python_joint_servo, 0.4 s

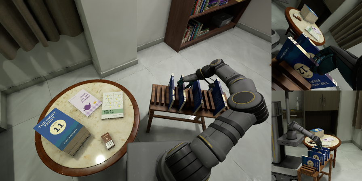R joints 62 67 52 67 -6 74 -105, 497 -163 600, 2 10 -99, 19 98 10, 18, tips 13 24 104, 20 55 105, 5 55 105. Torso joints 267. Base. Camera 14 154 1231, 60 -3 -80, -5 -100 0
arm.servo_j([1.085, 1.167, 0.902, 1.175, -0.103, 1.290, -1.838])
arm.gripper.move(0.018)
arm.move_thumb(0.013, 0.024, 0.104)
arm.move_index(0.020, 0.055, 0.105)
arm.move_middle(0.005, 0.055, 0.105)
torso.move(0.267)
base.move(0.000, 0.000, 0.000)

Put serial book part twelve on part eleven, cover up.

arm.servo_j([1.085, 1.167, 0.899, 1.183, -0.106, 1.279, -1.840])
arm.gripper.move(0.014)
arm.move_thumb(0.013, 0.027, 0.104)
arm.move_index(0.020, 0.051, 0.105)
arm.move_middle(0.005, 0.052, 0.105)
base.move(0.000, 0.000, -0.001)
